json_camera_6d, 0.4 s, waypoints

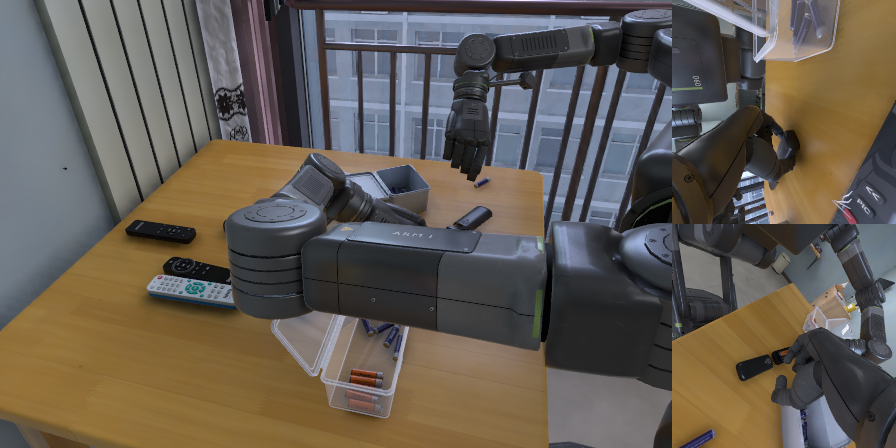R 243 -86 960, -8 88 47, -11 46 -88, 10, tips 17 29 107, 18 65 108, 6 44 74, -10 40 66, -21 39 59. L 133 58 878, 50 34 79, -69 -39 61, 17, tips 13 -26 123, 14 -70 125, 7 -45 62, -10 -43 55, -22 -42 51. Base. Camera 573, -5 -82 -58
{"right": {"position": [0.243, -0.086, 0.960], "rotation": [0.991, 0.124, -0.057, -0.109, 0.462, -0.880], "gripper": 0.010, "thumb": [0.017, 0.029, 0.107], "index": [0.018, 0.065, 0.108], "middle": [0.006, 0.044, 0.074], "ring": [-0.010, 0.040, 0.066], "little": [-0.021, 0.039, 0.059]}, "left": {"position": [0.133, 0.058, 0.878], "rotation": [-0.520, 0.853, -0.040, -0.691, -0.392, 0.608], "gripper": 0.017, "thumb": [0.013, -0.026, 0.123], "index": [0.014, -0.070, 0.125], "middle": [0.007, -0.045, 0.062], "ring": [-0.010, -0.043, 0.055], "little": [-0.022, -0.042, 0.051]}, "base": [0.000, 0.000, 0.000]}

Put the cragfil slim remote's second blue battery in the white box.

{"right": {"position": [0.270, -0.103, 0.998], "rotation": [0.973, -0.015, 0.232, 0.211, 0.471, -0.857], "gripper": 0.003, "thumb": [0.017, 0.030, 0.107], "index": [0.018, 0.062, 0.108], "middle": [0.005, 0.044, 0.074], "ring": [-0.010, 0.040, 0.067], "little": [-0.021, 0.039, 0.060]}, "left": {"position": [0.136, 0.062, 0.883], "rotation": [-0.520, 0.853, -0.041, -0.690, -0.392, 0.608], "gripper": 0.002, "thumb": [0.019, -0.064, 0.107], "index": [0.022, -0.029, 0.106], "middle": [0.007, -0.044, 0.063], "ring": [-0.010, -0.043, 0.055], "little": [-0.022, -0.042, 0.051]}, "base": [0.000, 0.000, 0.000]}
